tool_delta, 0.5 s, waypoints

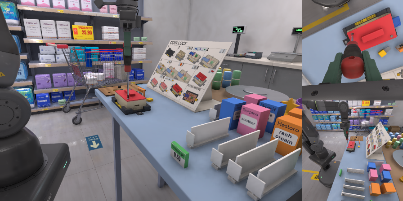R -81 42 622, -1 100 0, -16 0 99, 31. Base. Camera 266, 1 33 94, 100 -3 0

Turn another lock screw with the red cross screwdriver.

R501500503499500547469 B500500500
